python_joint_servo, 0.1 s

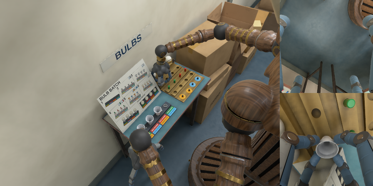R joints 29 70 -93 88 71 -83 -59, 710 -60 62, 0 5 -100, -47 88 4, 52, tips 0 -34 179, 36 0 179, 0 37 179, -34 0 179. L joints -66 -66 102 139 82 -116 111, 318 538 261, 0 0 -100, 0 -100 0, 195, tips 0 110 179, 110 0 179, 0 -110 179, -110 0 179. Torso joints 356. Base. Camera 52 723 1219, 48 -40 -78, -74 -66 -11
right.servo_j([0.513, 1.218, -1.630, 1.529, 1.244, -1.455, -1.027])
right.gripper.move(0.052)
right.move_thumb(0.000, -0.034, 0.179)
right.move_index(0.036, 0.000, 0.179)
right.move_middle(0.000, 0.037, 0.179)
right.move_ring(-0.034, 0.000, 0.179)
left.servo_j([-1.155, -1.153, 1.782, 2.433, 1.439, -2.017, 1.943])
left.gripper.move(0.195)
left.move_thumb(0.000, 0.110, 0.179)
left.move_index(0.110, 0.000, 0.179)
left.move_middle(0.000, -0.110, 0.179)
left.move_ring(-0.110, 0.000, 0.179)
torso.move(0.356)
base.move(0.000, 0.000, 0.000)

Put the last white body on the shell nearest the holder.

right.servo_j([0.514, 1.220, -1.628, 1.533, 1.245, -1.459, -1.025])
right.gripper.move(0.033)
right.move_thumb(0.000, -0.022, 0.175)
right.move_index(0.021, 0.000, 0.173)
right.move_middle(0.000, 0.020, 0.173)
right.move_ring(-0.021, 0.000, 0.173)
